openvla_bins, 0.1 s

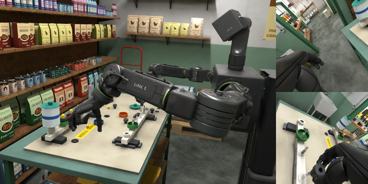R 25 51 1392, -5 96 28, -81 12 -57, 21, tips 13 22 104, 21 56 105, 6 57 105, -9 36 47, -18 35 43. L -165 115 774, -5 96 28, 100 6 -3, 69, tips 13 2 105, 20 -80 105, 5 -80 105, -8 -33 55, -18 -33 50. Base. Camera 598, 5 -96 -28

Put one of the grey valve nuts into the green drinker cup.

123 131 112 130 102 120 19 128 129 128 128 128 128 128 128 128 128 128 128 128 128 128 128 128 128 128 128 128 218 128 128 128 128 128 128 128 128 128 128 128 128 128 128 128 128 128 128
